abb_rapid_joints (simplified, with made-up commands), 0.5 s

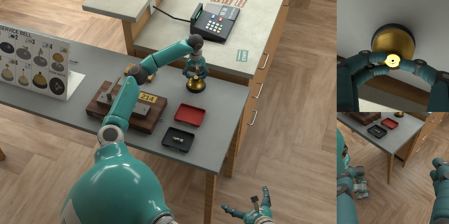R joints 5 92 81 105 -35 92 -124, 344 -323 271, 28 78 -56, 96 -26 11, 126, tips 0 -75 146, 12 74 147, -12 74 147. L joints 122 71 -69 56 -87 104 163, 642 391 58, 1 0 -100, -86 50 -1, 15, tips 0 18 129, 12 -17 131, -12 -12 131. Torso joints 303. Base. Camera -147 -720 1520, 30 54 -79, 84 -54 -5
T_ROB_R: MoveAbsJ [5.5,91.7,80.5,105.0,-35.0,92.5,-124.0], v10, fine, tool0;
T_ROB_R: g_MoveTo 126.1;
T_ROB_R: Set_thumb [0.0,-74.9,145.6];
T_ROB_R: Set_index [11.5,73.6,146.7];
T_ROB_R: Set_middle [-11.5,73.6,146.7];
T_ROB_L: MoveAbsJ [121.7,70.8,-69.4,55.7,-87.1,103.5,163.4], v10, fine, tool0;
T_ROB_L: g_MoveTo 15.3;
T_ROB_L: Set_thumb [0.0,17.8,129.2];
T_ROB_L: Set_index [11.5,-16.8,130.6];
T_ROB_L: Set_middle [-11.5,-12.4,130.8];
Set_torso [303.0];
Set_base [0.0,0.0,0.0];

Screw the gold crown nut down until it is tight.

T_ROB_R: MoveAbsJ [5.5,91.7,80.5,104.9,-35.0,92.5,-124.0], v10, fine, tool0;
T_ROB_L: MoveAbsJ [120.9,70.5,-68.8,55.4,-87.2,103.2,142.1], v10, fine, tool0;
T_ROB_L: g_MoveTo 0.5;
T_ROB_L: Set_thumb [0.0,-2.9,114.6];
T_ROB_L: Set_index [11.5,3.1,119.1];
T_ROB_L: Set_middle [-11.5,5.1,119.2];
